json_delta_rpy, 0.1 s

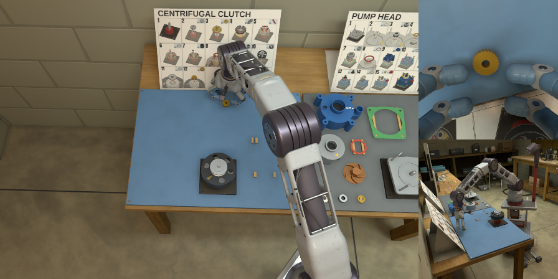R 907 -348 25, 2 1 -100, 92 39 2, 32, tips 19 -24 130, 18 24 130, -18 24 131, -18 -23 130. Base. Camera 518 217 1199, 26 -31 -92, -77 -64 0

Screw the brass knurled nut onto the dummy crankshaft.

{"arm": {"position": {"x": 0.0, "y": 0.0, "z": -7.6}, "grip": 0.25}}
